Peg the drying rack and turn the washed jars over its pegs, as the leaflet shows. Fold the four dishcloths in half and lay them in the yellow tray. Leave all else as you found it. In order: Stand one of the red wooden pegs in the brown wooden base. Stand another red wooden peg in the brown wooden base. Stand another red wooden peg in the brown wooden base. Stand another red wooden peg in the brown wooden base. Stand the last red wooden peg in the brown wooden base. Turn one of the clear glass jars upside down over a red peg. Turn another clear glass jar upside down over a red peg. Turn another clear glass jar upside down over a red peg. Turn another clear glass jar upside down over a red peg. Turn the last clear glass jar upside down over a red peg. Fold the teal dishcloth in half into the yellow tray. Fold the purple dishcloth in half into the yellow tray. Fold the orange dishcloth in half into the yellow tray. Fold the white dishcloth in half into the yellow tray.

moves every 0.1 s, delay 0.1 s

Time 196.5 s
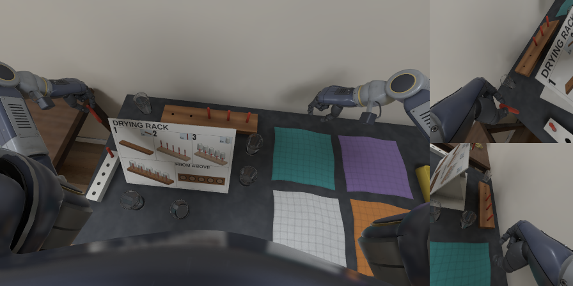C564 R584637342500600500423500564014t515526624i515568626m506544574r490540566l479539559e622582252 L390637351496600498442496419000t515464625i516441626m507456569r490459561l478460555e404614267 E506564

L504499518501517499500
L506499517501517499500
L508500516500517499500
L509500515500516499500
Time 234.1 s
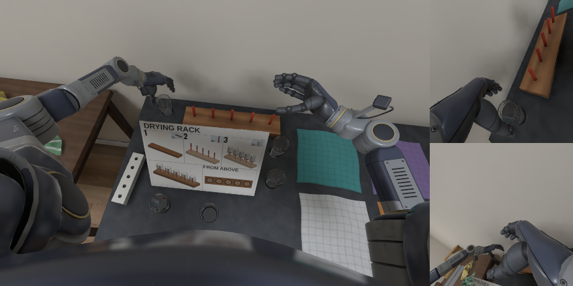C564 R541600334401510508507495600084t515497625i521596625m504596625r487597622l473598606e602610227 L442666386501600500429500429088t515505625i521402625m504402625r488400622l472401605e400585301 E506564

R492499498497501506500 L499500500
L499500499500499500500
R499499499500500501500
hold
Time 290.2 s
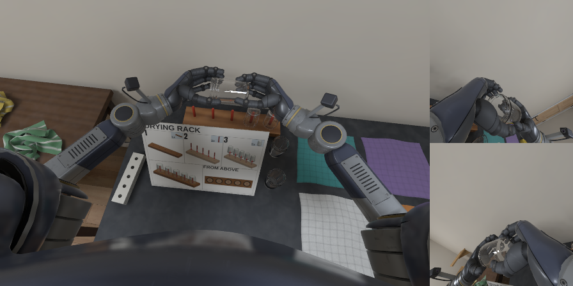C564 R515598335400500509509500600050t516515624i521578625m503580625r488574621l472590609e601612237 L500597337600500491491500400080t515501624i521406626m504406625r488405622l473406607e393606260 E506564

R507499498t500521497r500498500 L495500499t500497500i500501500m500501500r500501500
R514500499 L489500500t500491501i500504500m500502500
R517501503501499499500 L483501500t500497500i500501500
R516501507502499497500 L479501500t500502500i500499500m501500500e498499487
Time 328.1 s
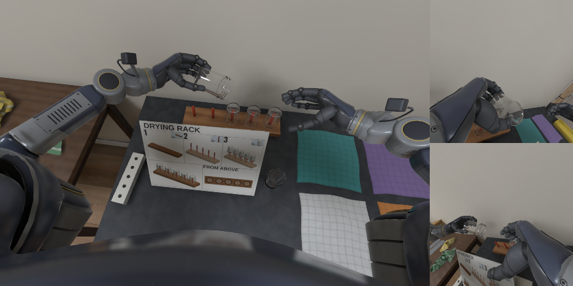C564 R548604321411546499498498600082t514498624i521595626m504596625r488595621l473593608e622577224 L490603351591541487480514403050t515485624i521421626m504420625r487426621l472424609e385589274 E506564

R520507483500496484500 L499502513506502515500e498461527
R517509483500496484500 L499503513507502515500e500461525
R515510484500495484500 L499502512507502515500e503460524
R513513485501495483500 L500503510507503515500e507458524
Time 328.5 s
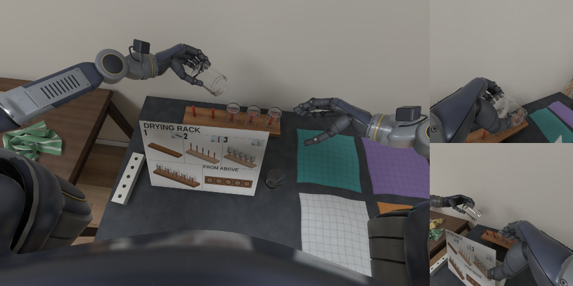C564 R557609314426566494491499600082t514498624i521595626m504596625r488595621l473593608e623566219 L489605358578562489473517405050t515485624i521421626m504420625r487426621l472424609e383572286 E506564

R510515485502495483500 L501504510507503516500e510457523
R507518485502495484500 L501505510507502516500t502480496i500512498m500507499e514458522
R505521485503495485500 L502507510506502515500e520457523
R503525485504495484500 L504511511505504515500e523466523
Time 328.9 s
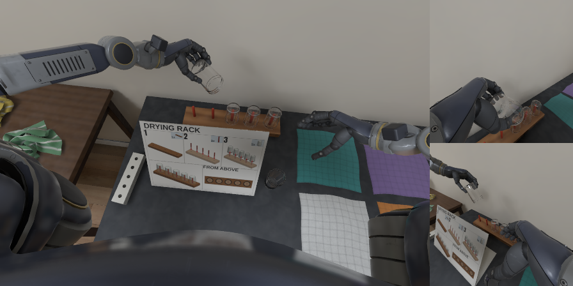C564 R562618308445583491483499599082t514498624i521595626m504596625r488595621l473593608e623557217 L489608363560580493464519409050t515485624i521421626m504420625r487426621l472424609e388553296 E506564

R500527486504495484500 L505514513504505516500e526475523
R497525488503496486500 L505514511503504514500e526481521
R496523490503496488500 L505514508503504512500e525484518
R495522489503496489500e503503511 L506514507503504512500e526486517
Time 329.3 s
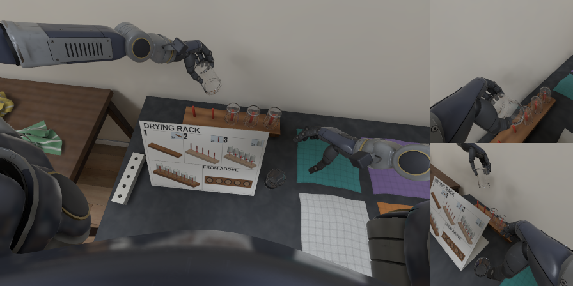C564 R563630303466594493476499597082t514498624i521595626m504596625r488595621l473593608e624549221 L490615368540591495454515412050t515485624i522421626m504420625r487426621l472424609e398541306 E506564

R494523488503496489500e500533492 L507515506503504512500e530486517
R496525489504496487500e496546485 L508517504503504512500e533487517
R496526489504496486500e492550485 L509518504503504514500e533492517
R495527491504495485500e489550487 L510519505503505515500e532501517
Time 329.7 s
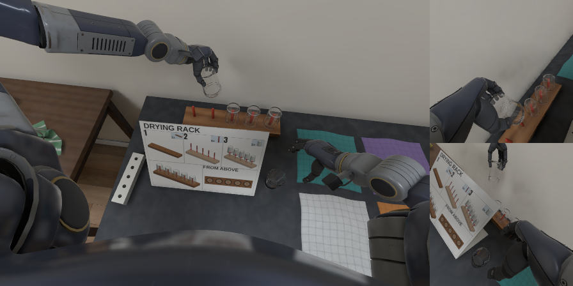C564 R561641298483598496470499595082t514498624i521595626m504596625r488595621l473593608e624559219 L493623371522597496446509416050t515485624i522421626m504420626r487426621l472424609e411535313 E506564

R493531494503496487500e490544497 L509522505503505514500e526511515
R490535497502497490500e492536507 L507525504503504513500e519521512
R488537501502498494500e494531514 L504530503502503508500e509532510
R487537505e496527519 L503535502501501503500e501542507
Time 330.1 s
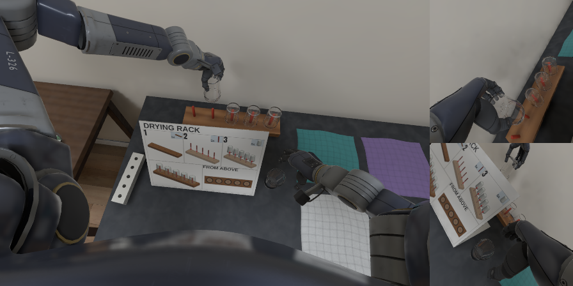C564 R558656297500600499465500594082t514498624i521595626m504596625r488595621l473593608e619578217 L497634374501600499440500420050t515485624i522421626m504420626r487426621l472424609e422539320 E506564

R489531505e495522517 L501532500e500537504
R492522504e494518510 L499524499e502523502
R495512502e495512505 L499513499
R497504499e498505502
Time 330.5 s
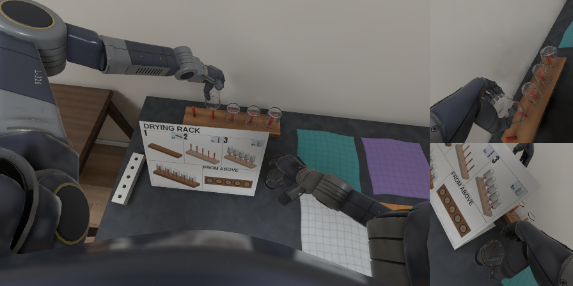C564 R555668299500600500465500594082t514498624i521595626m504596625r488595621l473593608e617588223 L497647374500600499440499420050t515485624i522421625m504420626r487426621l472424609e423553322 E506564

Re500501501
R500499499
hold
R499500500 L499502499
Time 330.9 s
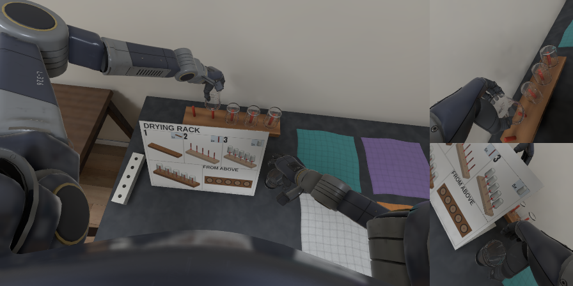C564 R554669299501600500465500594082t514498624i521595626m504596625r488595621l473593608e616589223 L497648375500600500440500420050t515485624i522421625m504420626r487426621l472424609e423554322 E506564

R499502499 L500506499
R500503499 L500511498
R500504499 L499514498
R500505499 L499518499
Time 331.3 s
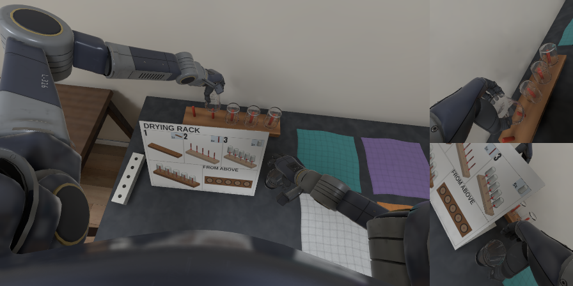C564 R555670299501600500465500594082t514498624i521595626m504596625r488595621l473593608e616590223 L497652375500600499440500420050t515485624i522421625m504420626r487426621l472424609e423556322 E506564

R500506499 L499521499
R499506499 L500522498
R499506499 L500521498e503523498
R500507499 L499519499e502523497
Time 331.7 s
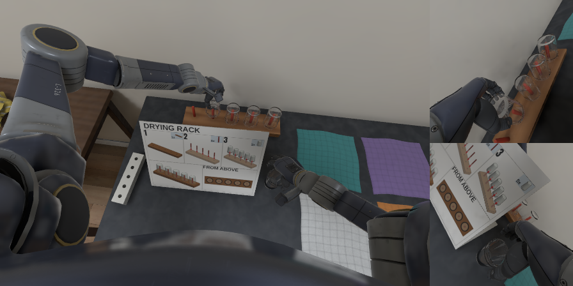C564 R554672299501600500465500594082t514498624i521595626m504596625r488595621l473593608e615591223 L497660375500600499440499420050t515485624i522421625m504420626r487426621l472424609e425564322 E506564

R499507499 L499518499e504518498
R499506499 L500514499e505512499
R500506498 L499510498e503508499
R500506498 L499507499e504505500
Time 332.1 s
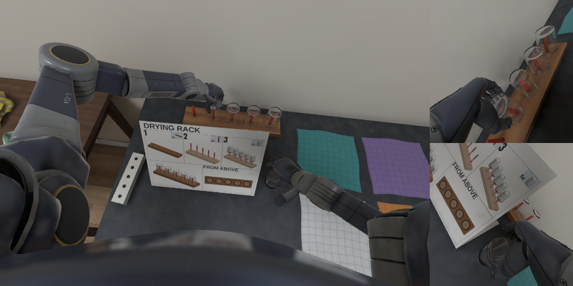C564 R555676299501600500465500594082t514498624i521595626m504596625r488595621l473593608e614593223 L497669375500600499440499420050t515485624i522421625m504420626r487426621l472424609e426572321 E506564

R499506499 L500505499
R499506500 L499504499
R499505500e495506497 L499503498
R500504499e493507494 L500502498
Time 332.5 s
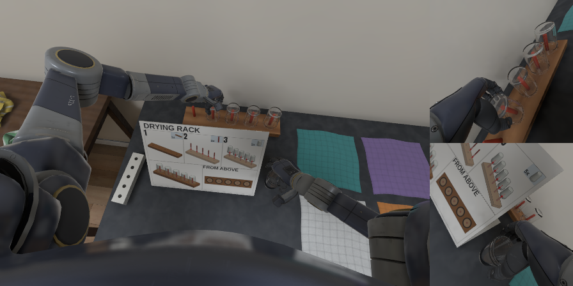C564 R554679299501600500465500594082t514498624i521595626m504596625r488595621l473593608e613595223 L497672375500600499440499420050t515485624i522421625m504420626r487426621l472424609e427574321 E506564

R500503499e495505496
Re498503499 L500500499
hold
hold
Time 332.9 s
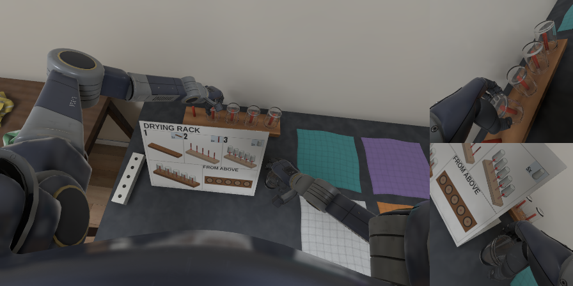C564 R555680299501600500465500594082t514498624i521595626m504596625r488595621l473593608e611597221 L497673375500600500440500420050t515485624i522421625m504420626r487426621l472424609e428575321 E506564

hold
Rt501505500i500496500m500495500r500495500l499494501 Lt501487498i499508499m501505499
Lt500497500i500502500m500501500
Rt500504500i500496500m500495500r500495500l500495501 Lt500501500i500499500m500499500r500499500l500499500
Rt500504500i500496500m500495500r500495500l500500499 Lt500502500i500498500m500497500r500497500l500497500
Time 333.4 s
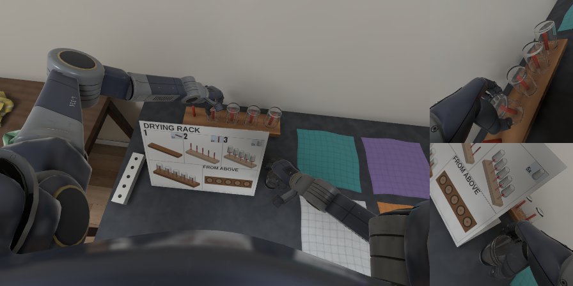C564 R555680299501600500465500594074t515503624i521592626m504591625r488591621l473585610e611597221 L497672375500600500440500420052t515487624i522420626m504419626r487426621l472424609e428575321 E506564

Rt500504500i500496500m500495500r500495500l499502499 Lt500503500i500496500m500496500r500495500l500496500
Rt500504500i500496500m500495500r500495500l499503498 Lt500505500i500495500m500495500r500492500l500493500
Rt500504500i500496500m500495500r500495500l499503498 Lt500511500i500490500m500491500r500485500l500485499
Rt500504500i500496500m500495500r500495500l499504498 Lt500508500m500493500r500487500
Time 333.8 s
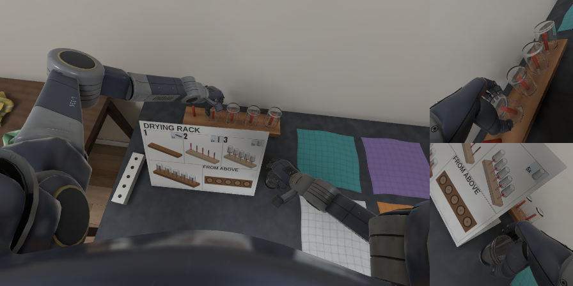C564 R555680299501600500465500594064t515507624i521587626m504585625r488585621l473582611e611597221 L497672375500600500440500420062t515491624i522415626m504414626r487419622l472417609e428575321 E506564

Rt500504500i500496500m500495500r500495500l499508498
Rt500504500i500495500m500499500r500495500 Li499499500
Rt500499500i500495500r499495500
Rt500499500i500495500r499495500
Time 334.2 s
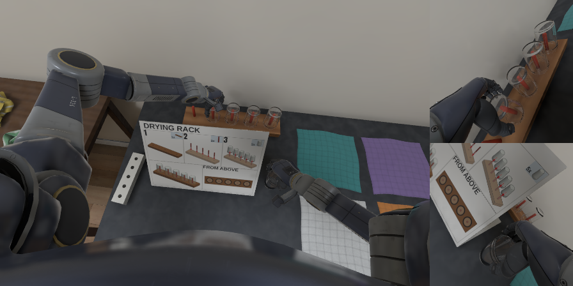C564 R555680299501600500465500594058t515510624i521582626m504583626r488579621l472589609e611597221 L497672375500600500440500420075t515498624i521409626m504408626r487408622l472408608e428575321 E506564

Rt500506500i500498500m500497500r500499500
Rt501516499i500495499m500495499
Rt501523497i500492499m500494499
Ri500490499
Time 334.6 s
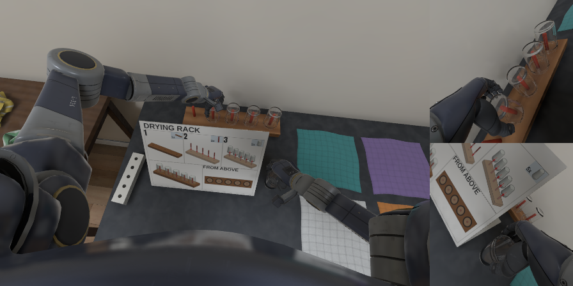C564 R555680299501600500465500594055t515511625i521581625m504582626r488577621l472590609e611597221 L497672375500600500440500420075t515498624i521409626m504408626r487408622l472408608e428575321 E506564

Rt501521497i499488499m501492499r500497500
Rm501491498
hold
Rr500497499
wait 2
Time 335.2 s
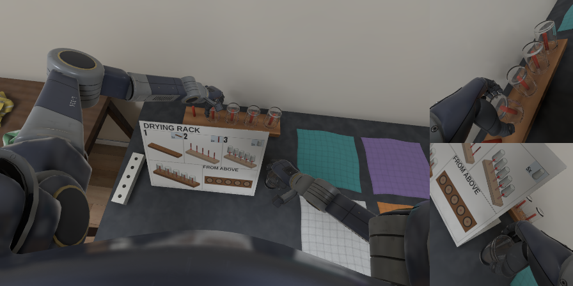C564 R555680299501600500465500594054t516512624i521580626m504582625r487576622l472590609e611597221 L497672375500600500440500420075t515498624i521409626m504408626r487408622l472408608e428575321 E506564

Re495504495
Re491507491
R499498498e493505492 L499498498t500502500i500498500m500498500r500498500l500497499
R499490498t499521497e502497500 L499491498
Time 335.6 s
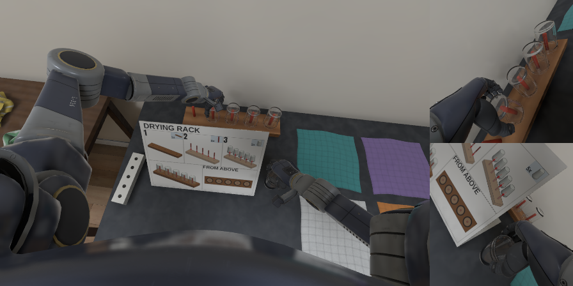C564 R554680299501600500465500594054t516512624i521580625m504582625r487576621l472590609e609598218 L497673375500600500440500420075t515498624i521409626m504408626r487408622l472408608e428575321 E506564

R500480499e512487508 L499482499t500501500
R502470501e518479511 L499472499
R503462501 L500465499
R505455501 L500459498
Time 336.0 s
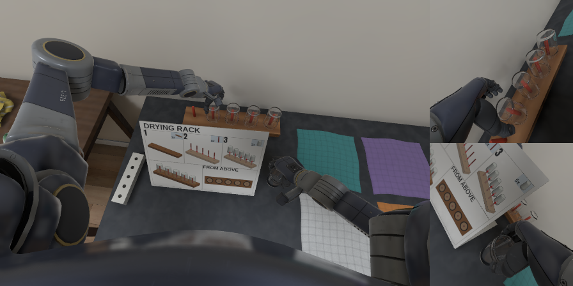C564 R555670300501600500465500594054t516512624i521580626m504582625r487576621l472590609e613594219 L497663375500600500440500420078t515500624i521407626m504407626r487406622l472405607e425570321 E506564

R506452502 L499456497e490470500
R505451503 L497454497e490466499
R505451504 L496456496500500499500
R503454507500501502500 L493461495499499495500
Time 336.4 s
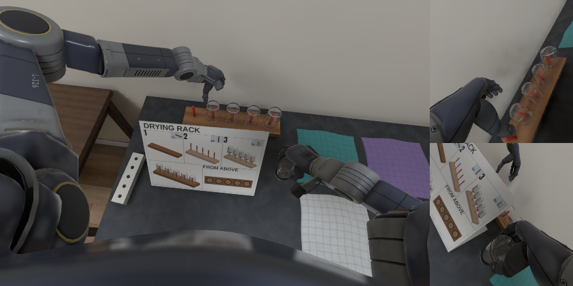C564 R558651301501600500465500594054t516512624i521580626m504582625r487576621l472590609e621580222 L497646375500600500440500420078t515500624i521407626m504407626r487406622l472405607e420556321 E506564

R501458509500501505500 L490466494497497490500e476486488
R500466509500502510500 L487470493497496487500e473490485
R500473508499504515500 L486472492497495486500
R499475509499504516500 L486472490497495486500
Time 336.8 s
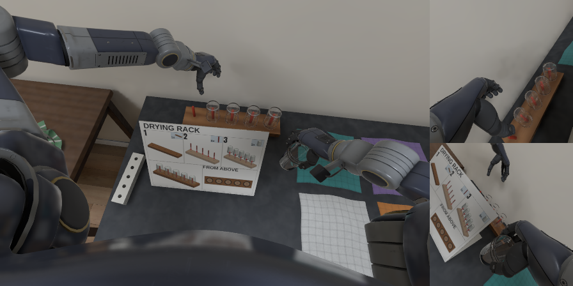C564 R558632305489599499467497594054t516512624i521580626m504582625r487576621l472590609e625562226 L493629372516599497444507417078t515500624i521407626m504407626r487406622l472405607e410548315 E506564

R499475511500504516500 L486473490497495486500
R499476512500505517500t498521497r501498500e499470504 L486475489497495485500
R499476513500505516500e499494495 L487477488497496485500
R498475513500505516500 L487479487497496486500
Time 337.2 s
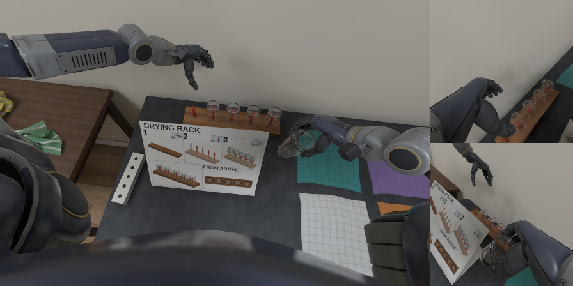C564 R557621310465594500475491596054t515512624i521580626m504582625r488576621l472590609e626546228 L488617368538593495453515413078t515500624i521407626m504407626r487406622l472405607e396550305 E506564

R497476512500505517500 L489482486496495486500
R497477512500505517500 L491484485496495486500
R496478511499504517500t501521497m500492499 L492487486496496486500
R494481511499504517500 L493490488495497486500
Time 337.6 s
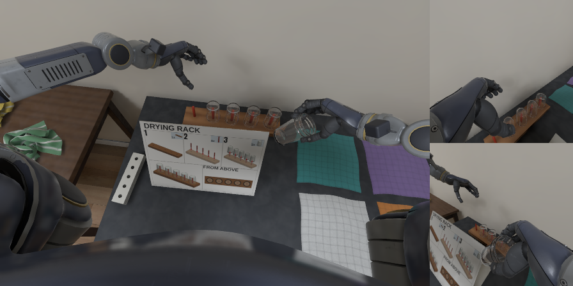C564 R556612316446584503484486598054t514512624i521580626m504582625r488576621l472590609e625557222 L484610363555584494462518409078t515500624i521407626m504407626r487406622l472405607e386558294 E506564

R492484511500504516500e498523501 L493492489494498486500e492532478
R490486511499504516500 L494493489494498486500e495531479
R488487510499503516500 L495494488493498486500e497531478
R486489510498503517500t502521497r500497500 L495495488493498486500e499530478
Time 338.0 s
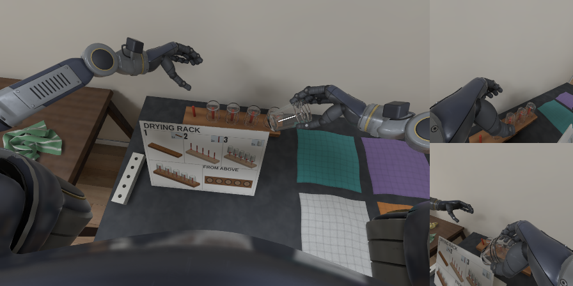C564 R552603322427568506494485599054t514512624i521580626m503582626r488576621l472590609e624567222 L482605358571569491470518406078t515500624i521407626m504407626r487406622l472405607e382571283 E506564

R484491510497503517500 L495495488494497486500
R481493509497502516500e495527512 L496495487494497486500
R479496509497502516500 L496496487494498486500
R477498509497502516500 L497497487494498486500
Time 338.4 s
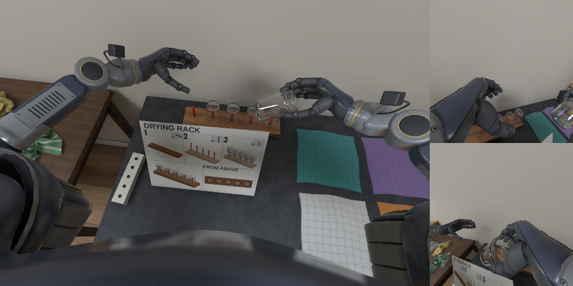C564 R543599327411545506502489599054t515512624i521580626m503582626r487576622l472590609e622578227 L480602352587549488479514403078t515500624i521407626m504407626r487406622l472405607e382584273 E506564

R476499508498502516500 L497497487494498487500
R476500508498502517500 L497498486493498487500
R476501507497502517500 L497498486493498486500
R478501506497502516500 L497498485494498486500
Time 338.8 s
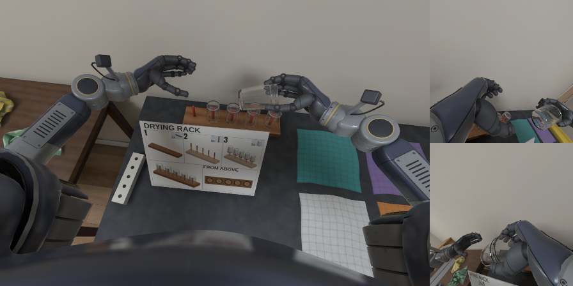C564 R532598331402521508507494600054t514512624i521580626m503582626r487576622l472590609e617592232 L479601346595528487485508402078t515500624i521407626m504407626r487406622l472405607e385595262 E506564

R480501505497501515500 L498499486494498487500e512519477
R477500505498501511500 L499499487495498488500e511515479
R474500505499501506500 L499499488495498489500
R476499503 L499499491496498491500
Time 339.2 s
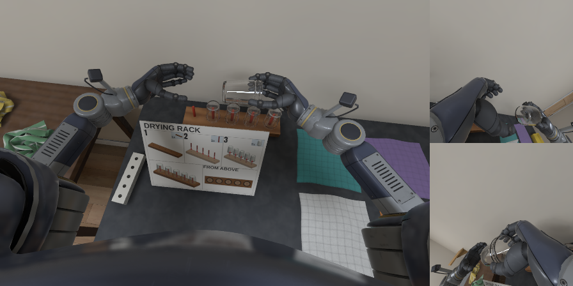C564 R522597335400502509509500600054t514512624i521580626m503582626r487576622l472590609e609605235 L479599341599508490489502401078t515500624i521407626m504407626r487406622l472405607e391604252 E506564

R481499502 L499499494498499494500
R490499500 L500499496
Rt503521497
hold
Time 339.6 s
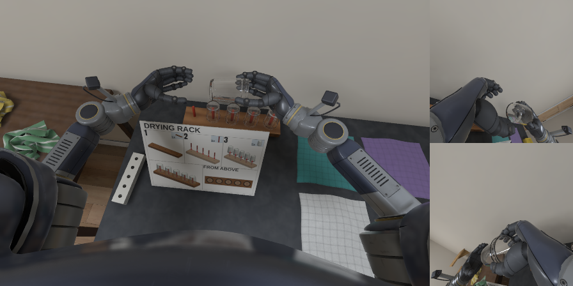C564 R515597336400501509509500600054t515512624i521580626m503582626r487576622l472590609e608606241 L479599339600500491491500400078t515500624i521407626m504407626r487406622l472405607e395608246 E506564

hold
L505499498
L510499497
Rt500521497r500497500 L516500496
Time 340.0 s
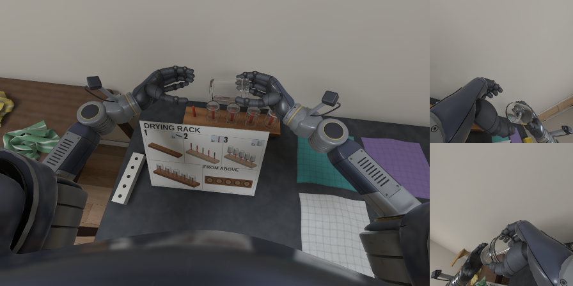C564 R515597336400501509509500600054t516512625i521580626m503581626r487575622l472590609e608606241 L480599339600500491491500400078t515500624i521407626m504407626r487406622l472405607e395608247 E506564

L521500496
L526499495499500500500
L528499495e499499515
Re501499501 L526499495e500500515
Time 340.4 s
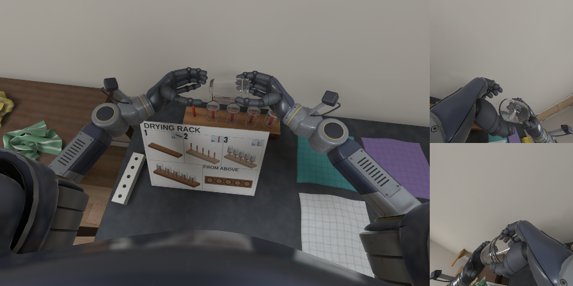C564 R515597336400501509509500600054t516512625i521580626m503581626r487575622l472590609e608606241 L490599338600500490490499400078t515500624i521407626m504407626r487406622l472405607e395609250 E506564

L523499496e501501514
L517499497e501500513
L512499497e501500509
L506500498e501500505
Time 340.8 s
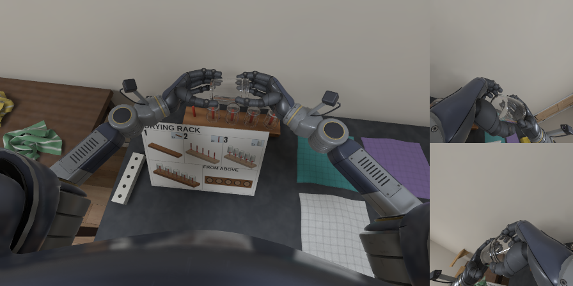C564 R515597336400501509509500600054t516512625i521580626m503581626r487575622l472590609e608605241 L499599337600500490490499400078t515500624i521407626m504407626r487406622l472405607e395609256 E506564

L502500498e500500502
Le500500501
hold
Rt499521497m501493499 Lt500495500i500503500m500504500r500504500l500504501
Lt500494500i500504500m500505500r500505500
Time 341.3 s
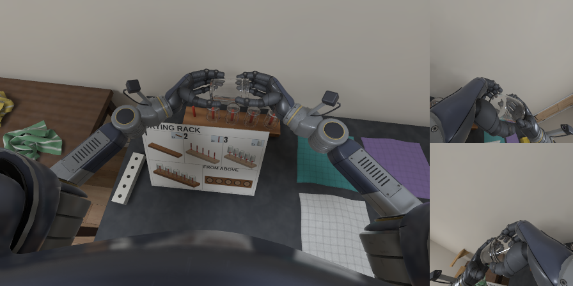C564 R515597336400501509509500600054t516512625i521580626m503581626r487575622l472590609e608605241 L500599336600500491491499400078t515500624i521407626m504407626r487407622l472406607e396609257 E506564

Li500504500r500505500l500504501
Lt500495500i500504500m500505500r500505500l500508501
Lt500495500i500504500m500505500r500505500
Lt500495500i500504500m500505500r500505500l500506500
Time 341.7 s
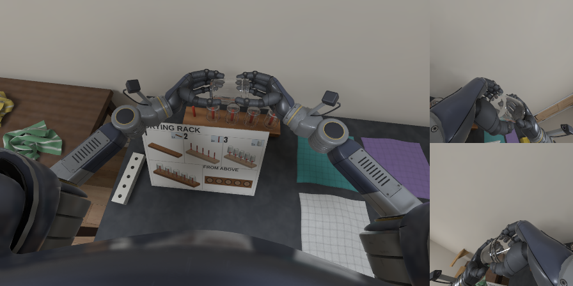C564 R515597336400501509509500600054t515512624i521580626m503582626r487576622l472590609e608605241 L500599336600500491491499400065t515493624i521412626m504413626r487413622l472415609e396609257 E506564

Lt500495500i500504500m500505500r500505500l500505500
Lt500495500i500504500m500505500r500505500l500505500
Lt500496500i500504500m500500499r500505500l500505500
Lt500496500i500505500r500505500l500505500
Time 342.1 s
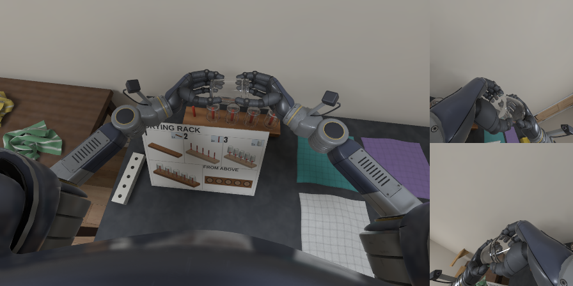C564 R515597336400501509509500600054t515511624i521580626m503582626r487575622l472590609e608605241 L500599337600500491491499400054t515487624i521417626m504417626r487420622l472422609e396609257 E506564

Lt500496500i500501500r500505500l500505500
Lt500498500i500502500m500501500r500501500l500497500
Lt501490499i500506499m500504500
Lt501483497i500510499m501506500
